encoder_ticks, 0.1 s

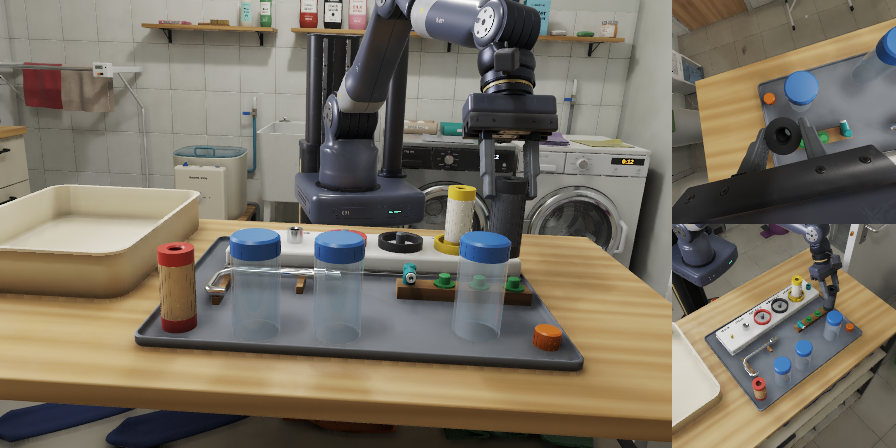R joints -6 51 47 -11 56 24, 752 36 172, 45 -11 -89, -25 -97 -1, 41. Torso joints 513. Camera 1370 -334 318, -93 22 -28, 22 98 3
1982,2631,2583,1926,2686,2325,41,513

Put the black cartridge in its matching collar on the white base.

2000,2535,2751,1925,2616,2321,31,513
